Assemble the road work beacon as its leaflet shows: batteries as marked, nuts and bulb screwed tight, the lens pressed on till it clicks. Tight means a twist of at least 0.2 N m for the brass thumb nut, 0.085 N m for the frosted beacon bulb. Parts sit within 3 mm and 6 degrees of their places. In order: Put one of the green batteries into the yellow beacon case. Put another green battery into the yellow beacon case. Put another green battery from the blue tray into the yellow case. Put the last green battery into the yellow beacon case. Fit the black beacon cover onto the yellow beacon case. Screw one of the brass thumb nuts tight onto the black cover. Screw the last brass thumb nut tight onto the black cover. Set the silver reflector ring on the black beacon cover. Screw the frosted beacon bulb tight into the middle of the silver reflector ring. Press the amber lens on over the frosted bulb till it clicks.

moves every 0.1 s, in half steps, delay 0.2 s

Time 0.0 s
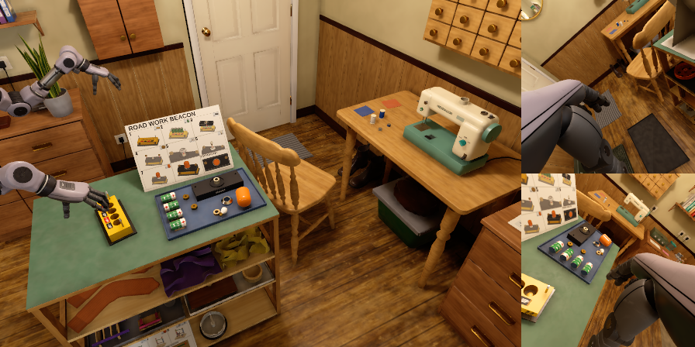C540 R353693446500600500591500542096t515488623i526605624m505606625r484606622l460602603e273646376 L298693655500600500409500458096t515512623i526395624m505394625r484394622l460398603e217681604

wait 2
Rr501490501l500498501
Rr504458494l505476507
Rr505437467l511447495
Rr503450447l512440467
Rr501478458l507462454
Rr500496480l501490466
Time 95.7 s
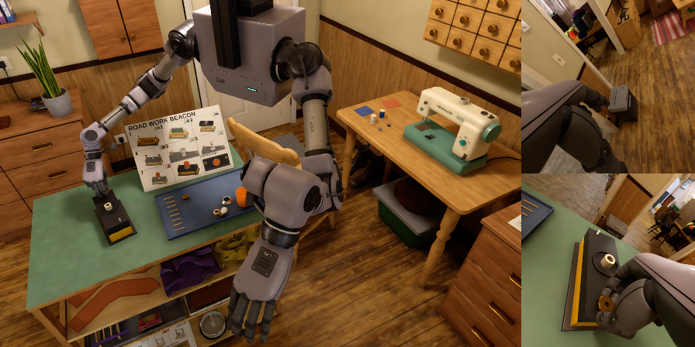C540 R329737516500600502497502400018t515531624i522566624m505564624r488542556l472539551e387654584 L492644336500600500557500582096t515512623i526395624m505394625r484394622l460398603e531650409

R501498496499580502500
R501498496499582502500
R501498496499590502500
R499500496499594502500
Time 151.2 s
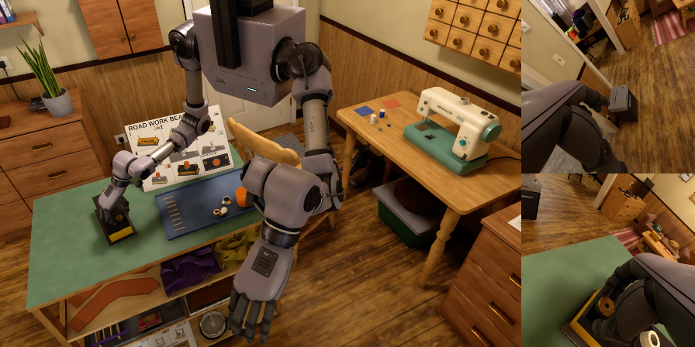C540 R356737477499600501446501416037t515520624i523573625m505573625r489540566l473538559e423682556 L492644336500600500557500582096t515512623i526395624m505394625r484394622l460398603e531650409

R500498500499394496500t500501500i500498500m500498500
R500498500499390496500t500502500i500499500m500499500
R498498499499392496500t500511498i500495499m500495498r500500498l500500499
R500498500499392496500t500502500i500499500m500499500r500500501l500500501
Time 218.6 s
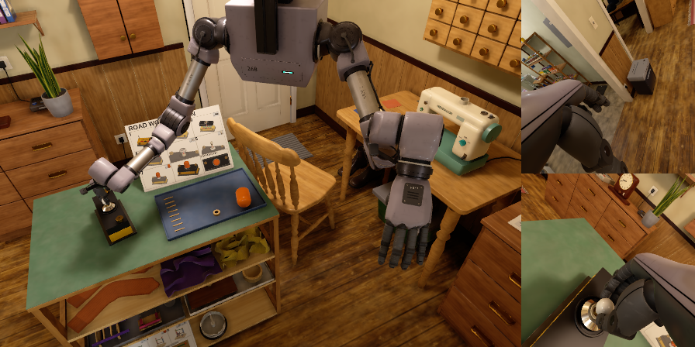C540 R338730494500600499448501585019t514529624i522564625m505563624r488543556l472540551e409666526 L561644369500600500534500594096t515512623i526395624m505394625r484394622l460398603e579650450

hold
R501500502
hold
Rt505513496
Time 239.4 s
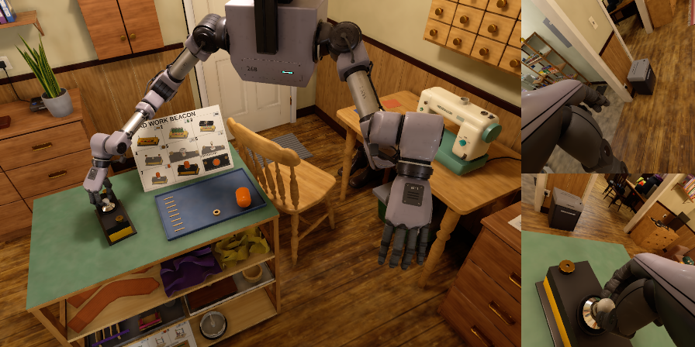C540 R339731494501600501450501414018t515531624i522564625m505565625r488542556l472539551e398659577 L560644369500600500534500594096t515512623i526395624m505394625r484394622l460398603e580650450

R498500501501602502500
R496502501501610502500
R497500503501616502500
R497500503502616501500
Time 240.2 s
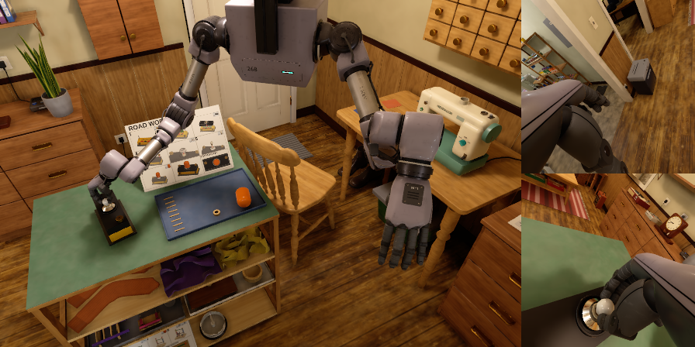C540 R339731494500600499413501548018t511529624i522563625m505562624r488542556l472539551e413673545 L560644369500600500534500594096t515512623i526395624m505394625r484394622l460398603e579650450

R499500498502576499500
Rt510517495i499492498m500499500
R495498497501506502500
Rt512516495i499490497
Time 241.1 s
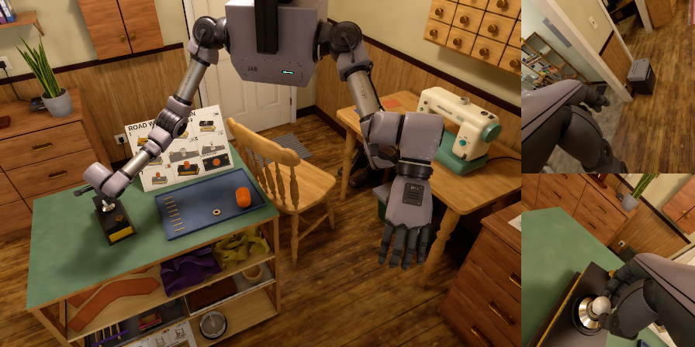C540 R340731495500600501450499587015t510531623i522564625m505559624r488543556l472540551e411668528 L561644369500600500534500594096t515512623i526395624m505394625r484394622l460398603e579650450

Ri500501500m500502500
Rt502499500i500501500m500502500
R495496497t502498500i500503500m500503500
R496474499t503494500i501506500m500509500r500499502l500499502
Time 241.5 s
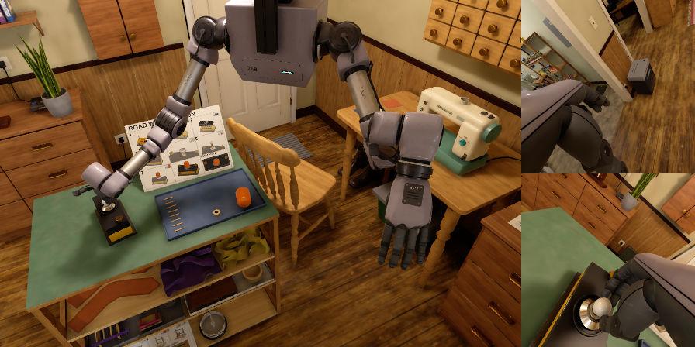C540 R339731494500600500450500587020t509529623i522566625m505561624r488543556l472540551e410667528 L560644369500600500534500594096t515512623i526395624m505394625r484394622l460398603e579650450

R498446501t505492501m500512501r500498506l501498505
R500426500500498500500t504495501m500508501r500497507l501498506
R501424498r500498506l500499505
R500448500r500500504l500499503
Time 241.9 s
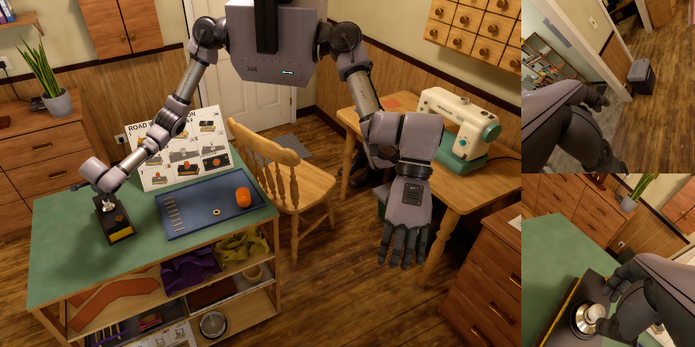C540 R339721494499600500450500586035t514522624i523572625m505572625r489541561l473538556e409668531 L560644369500600500534500594096t515512623i526395624m505394625r484394622l460398603e579650450

R498480501r500500503l500500502
R500498500
Rl500500501
hold
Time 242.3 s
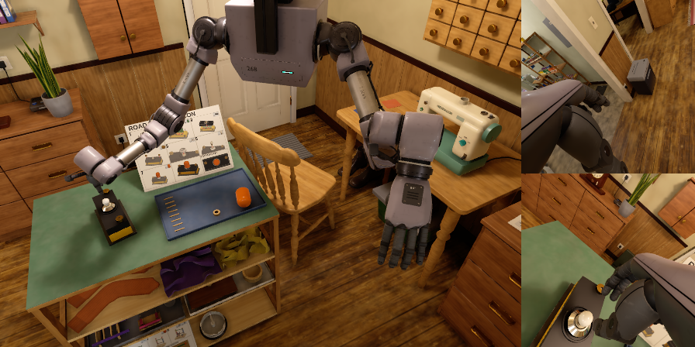C540 R339715494500600500449500586035t514522624i523572625m505572625r489540566l473538559e407667533 L560644369500600500534500594096t515512623i526395624m505394625r484394622l460398603e579650450

hold
Rt501500500
R499502498
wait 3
B499499501
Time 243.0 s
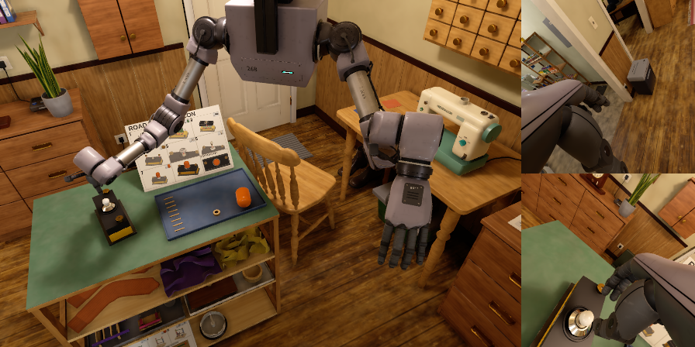C540 R338715494500600500449500586035t515522624i523572625m505572625r489540566l473538560e408667532 L560644369500600500534500594096t515512623i526395624m505394625r484394622l460398603e579650450

B496497507
B490494517
B484490528
B478486537
B474483545
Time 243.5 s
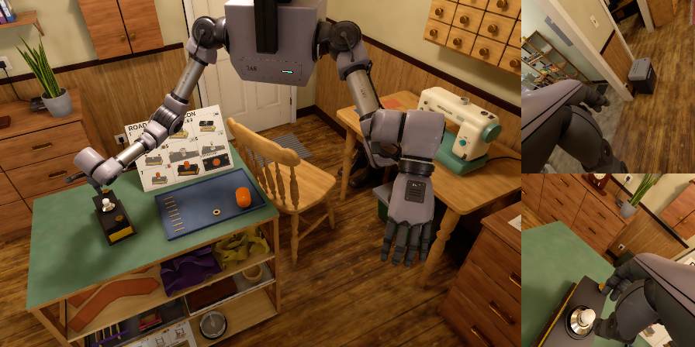C540 R339715491500600500447500585035t515522624i523572625m505572625r489540566l473538560e407667532 L565644373500600500531500595096t515512623i526395624m505394625r484394622l460398603e583650457

B468480555
B464477562
B461474569
R499500502 B458471573
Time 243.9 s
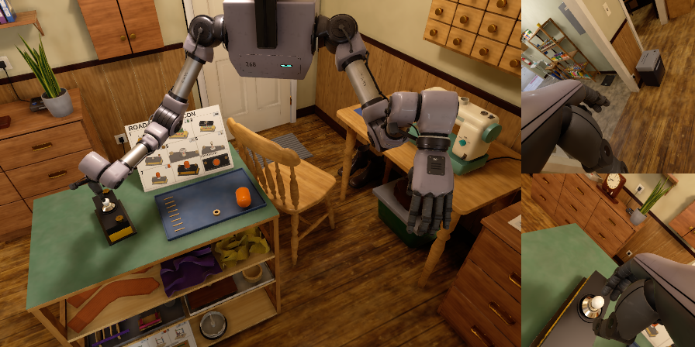C540 R345715481500600500436500577035t515522624i523572625m505572625r489540566l473538560e407667531 L585644396500600500517500598096t515512623i526395624m505394625r484394622l460398603e591650484

B455469579
B454468581
B452467585
B452467585
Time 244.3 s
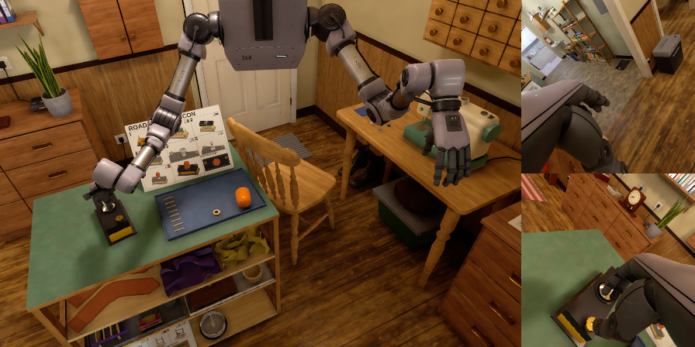C540 R356715468500600500421500561035t515522624i523572625m505572625r489540566l473538560e405667529 L609644436500600500496500600096t515512623i526395624m505394625r484394622l460398603e596650524

B452467585
B453467584
B454468582
B455469578
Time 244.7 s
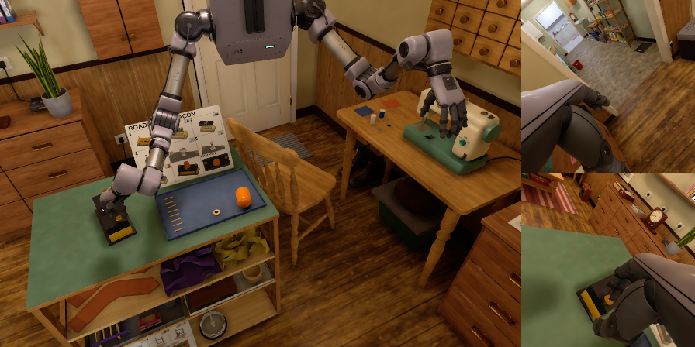C540 R372715456500600500408500540035t515522624i523572625m505572625r489540566l473538560e405667527 L625644486500600500472500596096t515512623i526395624m505394625r484394622l460398603e591650569

B458472573
B462475566
B466478560
B470481551
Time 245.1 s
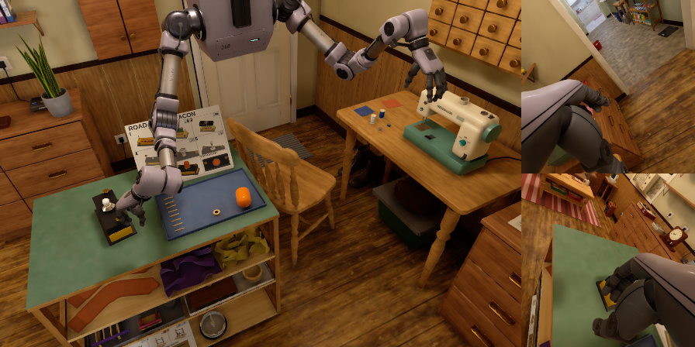C540 R388715449499600500402499518035t515522624i523572625m505572625r489540566l473538560e405667525 L628644534500600500451500587096t515512623i526395624m505394625r484394622l460398603e578650606

B475484543
B480487535
B486491526
B491494516
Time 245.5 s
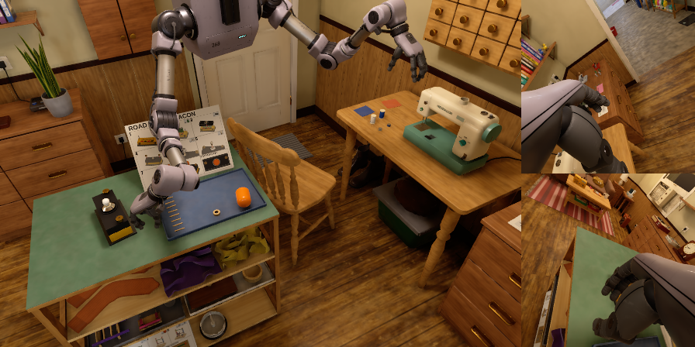C540 R399715446499600500400499504035t515522624i523572625m505572625r489540566l473538560e405667524 L625644565500600500439500579096t515512623i526395624m505394625r484394622l460398603e566650627

hold
hold
hold
hold
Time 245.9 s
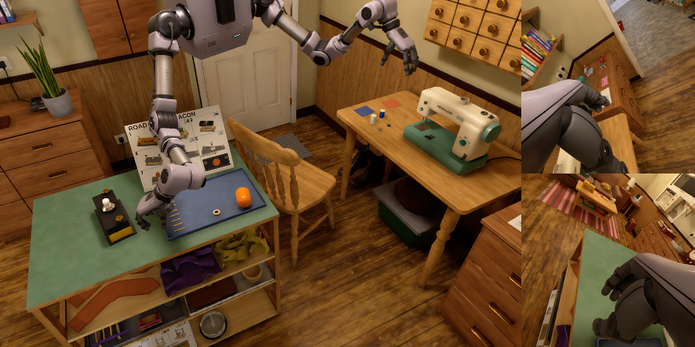C540 R403715445500600500400500500035t515522624i523572625m505572625r489540566l473538560e405667524 L623644573500600500436500577096t515512623i526395624m505394625r484394622l460398603e563650631

hold
R513496511503486497500t500499500i500501500m500501500
R525490523509470494500i500502500
R530490529510464491500
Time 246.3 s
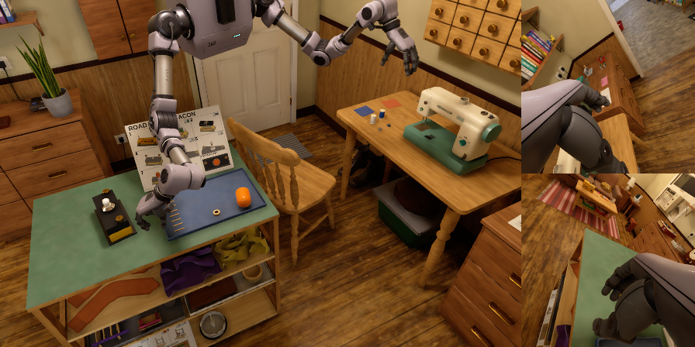C540 R403715445500600500400500499035t515522624i523572625m505572625r489540566l473538560e404668525 L623644573500600500436500577096t515512623i526395624m505394625r484394622l460398603e563650630

R530490527510464491500t500498500i500502500m500502500
R529492525510464491500
R530494527510464489500t500498500i500501500
R530496527510464489500i500501500m500501500
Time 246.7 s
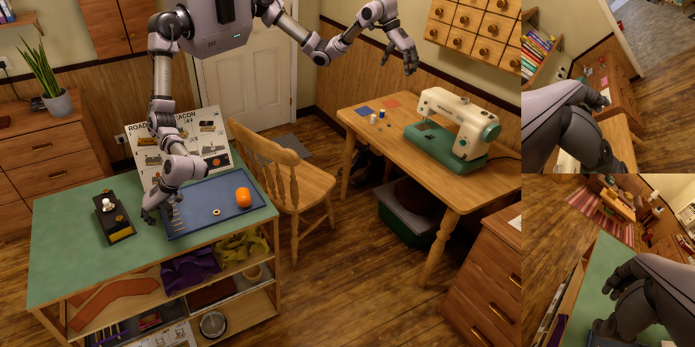C540 R409712451505600507404506474039t515520624i523574625m505574625r489540566l473538560e400671531 L623644573500600500436500577096t515512623i526395624m505394625r484394622l460398603e563650630

R530496527510464489500t500498500i500502500m500501500
R529498525510464489500m500501500
R529498525507464488500t500498500m500502500
R527502526507466488500i500501500
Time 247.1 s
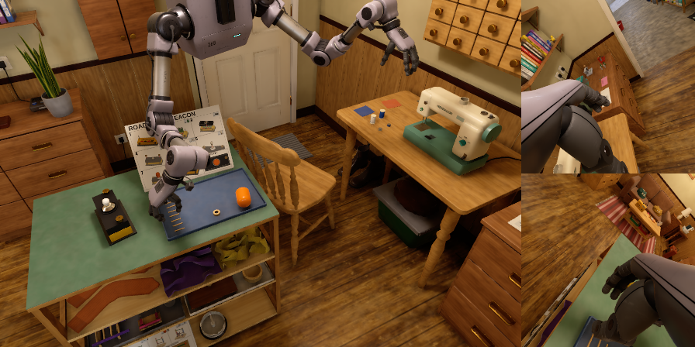C540 R416711457509598516414516451042t515518624i523576625m505575625r489540566l473538560e396673536 L623644573500600500436500577096t515512623i526395624m505394625r484394622l460398603e563650630

R527502526507464488500t500498500i500501500m500502500
R527502526509464487500i500501500
R527504526509464487500i500502500m500501500
R527504524507466488500t500499500m500501500
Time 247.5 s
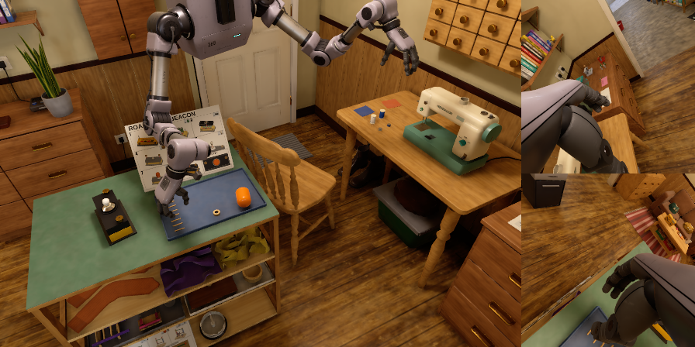C540 R422712463511596524432525431046t515516624i523577625m505578625r489540566l473538560e392674540 L623644573500600500436500577096t515512623i526395624m505394625r484394622l460398603e563650630

R525504524507466486500t500498500i500502500m500501500
R525504524507466486500m500501500
R523504525507464486500i500501500m500502500
R525506524506466484500t500499500i500501500
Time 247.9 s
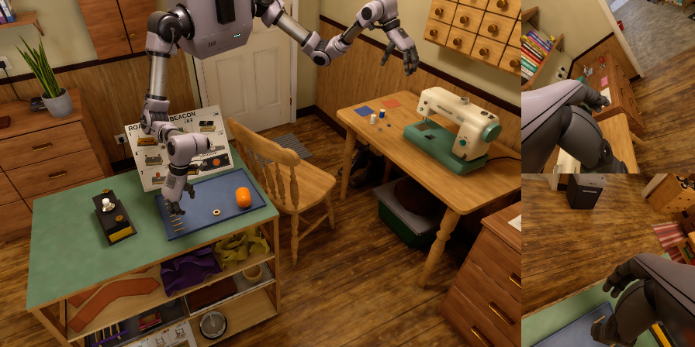C540 R427712469513594532454534418049t515515624i523579625m505579625r489540566l473538560e389675542 L623644573500600500436500577096t515512623i526395624m505394625r484394622l460398603e563650630

R525506524506466484500t500499500i500501500
R525506523506466484500t500499500i500501500m500501500
R525506523506466484500t500498500i500502500m500501500
R523506523506466484500m500501500
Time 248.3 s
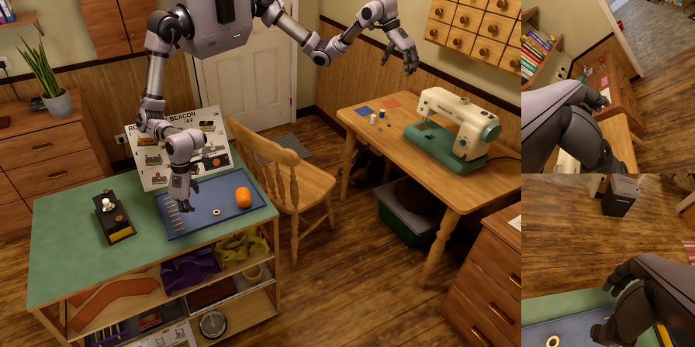C540 R433714474514591539479542411051t515514624i523580625m505580625r489540566l473538560e384674544 L623644573500600500436500577096t515512623i526395624m505394625r484394622l460398603e563650630

R525506523504466484500m500501500
R525508523504466482500t500499500i500501500m500501500
R525508523506466482500t500499500i500501500m500502500
R522508521506466484500t500498500i500502500
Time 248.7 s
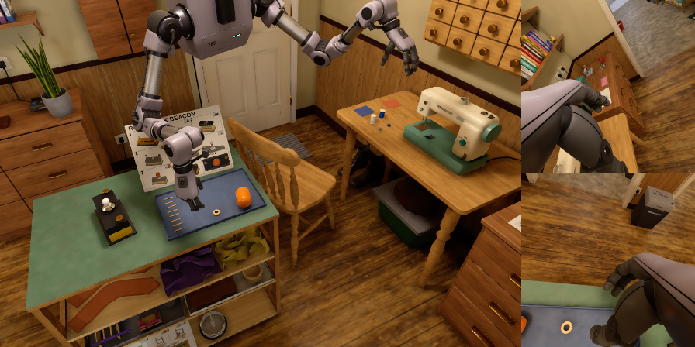C540 R438715479513588546507546411054t515512624i524582625m505582625r489540566l473538560e381673545 L623644573500600500436500577096t515512623i526395624m505394625r484394622l460398603e563650630

R524510521506466482500
R525512523506466482500m500501500
R523512523506468482500t500499500i500501500m500501500
R525512523506468482500t500498500i500501500m500502500
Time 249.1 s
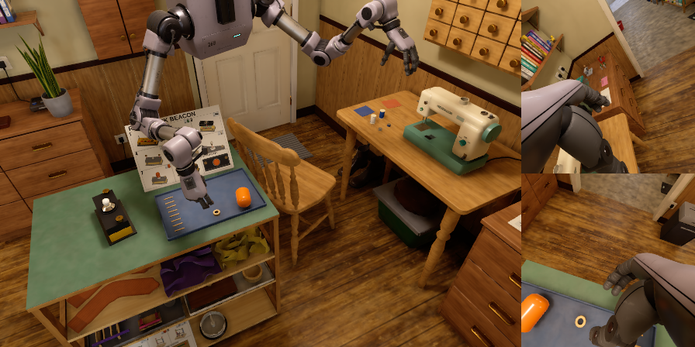C540 R443717484511584553534547418058t515510624i524583625m505583625r489540566l473538560e380672544 L623644573500600500436500577096t515512623i526395624m505394625r484394622l460398603e563650630

R524512521504466482500i500501500
R526514520504466482500i500502500
R526514522506466482500m500501500
R526514522506468482500t500498500i500502500m500502500
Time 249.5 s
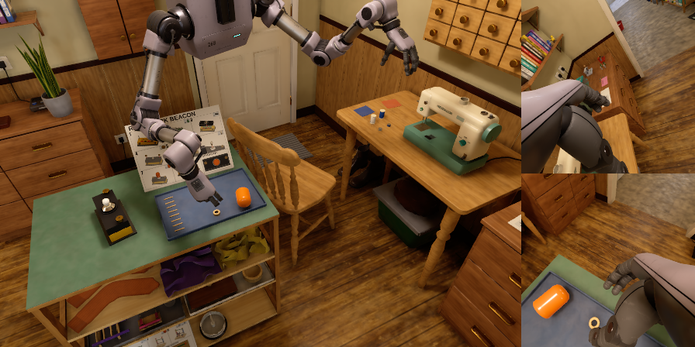C540 R447719489508581558558543431061t515509624i524584625m505585625r489540566l473538560e382673544 L623644573500600500436500577096t515512623i526395624m505394625r484394622l460398603e563650630

R526514522503468481500i500501500m500501500
R526518522503466481500i500501500m500502500
R526520522504466482500i500501500
R528520522504468482500t501498500i500502500m500502500
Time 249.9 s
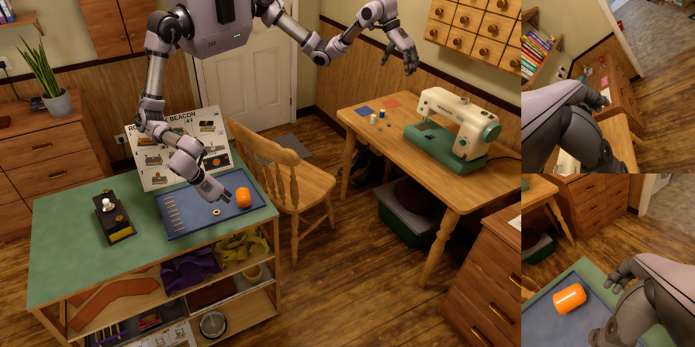C540 R453722494504579562578536449064t514507624i524586625m505586625r489540566l473538560e387674543 L623644573500600500436500577096t515512623i526395624m505394625r484394622l460398603e563650630

R529520523504468482500
R527524524504466482500t500498500
R531526523503466481500i500501500m500501500
R531530523501468481500
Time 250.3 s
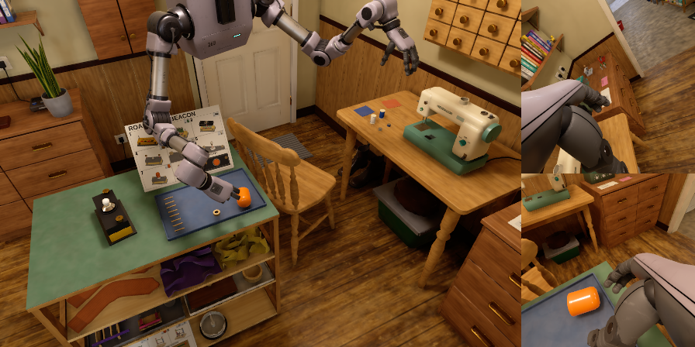C540 R458727499499577564592526471067t515506624i524588625m505588625r489540566l473538560e396676542 L623644573500600500436500577096t515512623i526395624m505394625r484394622l460398603e563650630

R531532525501466481500
R533536524501466481500
R533536522502468483500
R533538524502468483500
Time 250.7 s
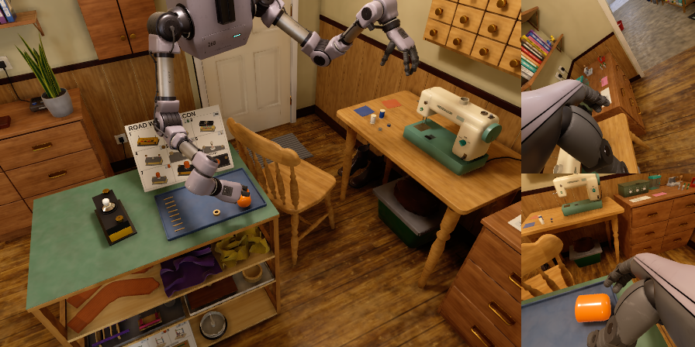C540 R465733504493576564599513495069t515505624i524589625m505589625r489540566l473538560e408677540 L623644573500600500436500577096t515512623i526395624m505394625r484394622l460398603e563650630

R531536523502470483500
R521524515501480489500
R507508504499492496500
hold
